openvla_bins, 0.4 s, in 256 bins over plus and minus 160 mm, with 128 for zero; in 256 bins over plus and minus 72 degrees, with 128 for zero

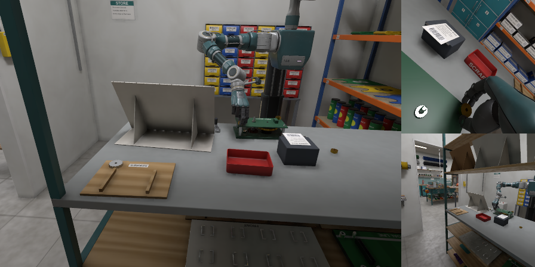R 189 -56 1095, -3 92 39, 10 39 -92, 21, tips 14 29 124, 24 64 125, 6 66 125, -11 43 56, -22 42 51. Base. Camera 455, 2 -92 -39

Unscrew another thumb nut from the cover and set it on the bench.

128 128 128 126 191 154 79 129 123 128 128 133 129 128 133 128 128 128 129 128 128 128 128 128 128
